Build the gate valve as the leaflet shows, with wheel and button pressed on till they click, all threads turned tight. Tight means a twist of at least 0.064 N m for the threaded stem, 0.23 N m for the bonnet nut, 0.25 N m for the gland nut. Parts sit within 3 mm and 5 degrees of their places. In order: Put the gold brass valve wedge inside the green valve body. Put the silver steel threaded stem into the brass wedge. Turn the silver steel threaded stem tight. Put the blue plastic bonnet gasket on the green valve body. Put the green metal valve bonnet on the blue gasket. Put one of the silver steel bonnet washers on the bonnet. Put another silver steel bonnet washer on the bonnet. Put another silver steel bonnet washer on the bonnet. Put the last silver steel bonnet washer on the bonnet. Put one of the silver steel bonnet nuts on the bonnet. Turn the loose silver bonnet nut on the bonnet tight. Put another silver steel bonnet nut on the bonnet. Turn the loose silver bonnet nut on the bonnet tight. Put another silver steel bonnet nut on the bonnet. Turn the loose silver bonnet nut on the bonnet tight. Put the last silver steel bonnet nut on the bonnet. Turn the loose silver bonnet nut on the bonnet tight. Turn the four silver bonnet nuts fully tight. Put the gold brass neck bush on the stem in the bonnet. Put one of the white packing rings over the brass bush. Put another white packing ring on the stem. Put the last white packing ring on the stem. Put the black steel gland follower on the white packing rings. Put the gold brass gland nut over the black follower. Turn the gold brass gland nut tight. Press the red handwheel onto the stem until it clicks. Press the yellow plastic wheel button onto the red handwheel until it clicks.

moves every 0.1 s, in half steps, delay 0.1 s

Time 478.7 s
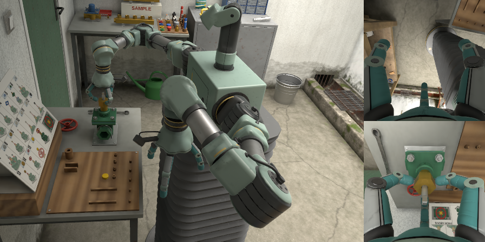C535 R430694558496600501467500406049t500468633i528517633m472517633e469635618 L507648407500600500427500568142t500582647i571459647m429459647e549611355

R500498500502454499500
R500498500502454499500
R503498501502452499500
R504498500502452499500
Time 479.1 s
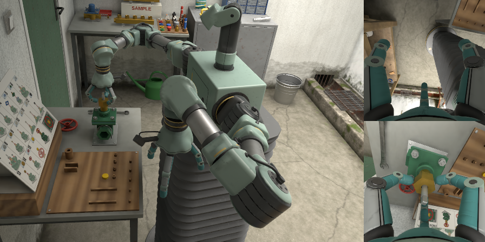C535 R430694558497600501491501400049t500468633i528517634m472516634e469635618 L507648407500600500427500568142t500582647i571459647m429459647e549611355

R503496501500454500500
R503496501500454500500
R503498501503454501500
R503498501503454501500
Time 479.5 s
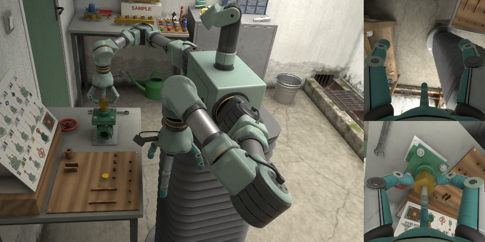C535 R430694558497600500520501402049t500468633i528517634m472516634e469635618 L507648407500600500427500568142t500582647i571459647m429459647e549611355

R502498499503454501500
R502498499502454499500
R502498499502452499500
R503496501502452499500
